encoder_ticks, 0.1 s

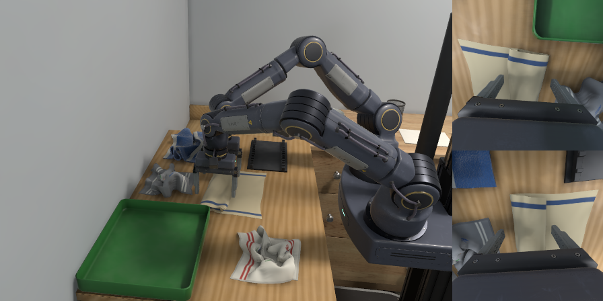R joints -22 55 -7 71 -16 61 -63, 566 -50 35, 0 0 -100, -100 1 0, 100. L joints -1 56 26 73 -45 68 -50, 567 73 36, 0 0 -100, 100 -1 0, 100. Torso joints 485. Base. Camera 418 1105 706, 10 -88 -46, -99 -13 2
1800,2679,1971,2856,1869,2741,1329,100,2034,2689,2347,2875,1542,2827,1474,100,485,0,0,2048

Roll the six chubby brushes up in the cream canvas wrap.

1803,2689,1971,2859,1868,2727,1331,100,2036,2699,2341,2879,1536,2813,1477,100,485,0,0,2048
